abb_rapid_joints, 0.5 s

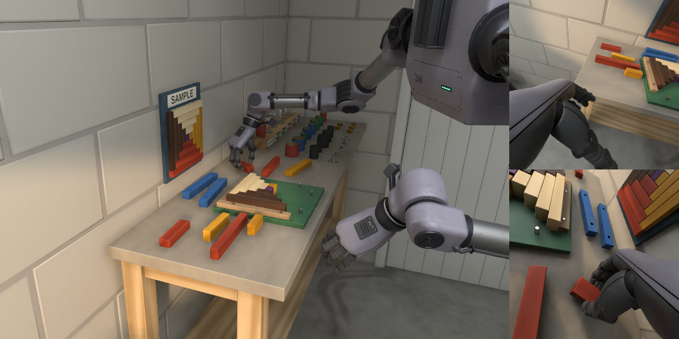R joints 7 51 74 70 -69 -50, 428 -586 863, -15 -10 -98, 83 54 -18, 26, tips 15 26 124, 22 68 125, 5 67 125, -11 40 63, -27 37 57. L joints -34 12 135 -145 70 -153, 236 68 930, -19 -63 -75, -96 -5 29, 96, tips 15 12 123, 26 -105 124, 5 -106 125, -16 -106 122, -40 -102 103. Torso joints 760. Base. Camera 507 829 1387, -7 -93 -36, -100 7 2
T_ROB_R: MoveAbsJ [7.4,50.6,73.8,70.0,-68.9,-49.7], vmax, fine, tool0;
T_ROB_R: g_MoveTo 26.2;
T_ROB_R: Set_thumb [15.3,26.1,124.2];
T_ROB_R: Set_index [22.3,67.6,125.4];
T_ROB_R: Set_middle [5.0,66.9,125.2];
T_ROB_R: Set_ring [-11.4,40.0,62.8];
T_ROB_R: Set_little [-27.1,37.5,56.5];
T_ROB_L: MoveAbsJ [-34.2,11.5,134.8,-144.6,69.5,-152.9], vmax, fine, tool0;
T_ROB_L: g_MoveTo 96.0;
T_ROB_L: Set_thumb [15.0,12.0,123.1];
T_ROB_L: Set_index [25.9,-105.4,124.4];
T_ROB_L: Set_middle [5.0,-106.2,125.3];
T_ROB_L: Set_ring [-16.1,-106.3,121.7];
T_ROB_L: Set_little [-39.7,-102.0,103.2];
Set_torso [759.9];
Set_base [0.0,0.0,0.0];

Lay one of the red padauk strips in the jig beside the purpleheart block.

T_ROB_R: MoveAbsJ [2.3,56.2,80.4,73.6,-64.0,-38.6], vmax, fine, tool0;
T_ROB_R: g_MoveTo 11.5;
T_ROB_R: Set_thumb [16.1,38.4,121.7];
T_ROB_R: Set_index [21.3,61.6,123.3];
T_ROB_R: Set_middle [5.0,59.9,123.2];
T_ROB_R: Set_ring [-11.4,41.0,57.0];
T_ROB_R: Set_little [-27.1,38.5,52.7];
T_ROB_L: MoveAbsJ [-34.3,11.6,134.8,-144.5,69.5,-152.9], vmax, fine, tool0;
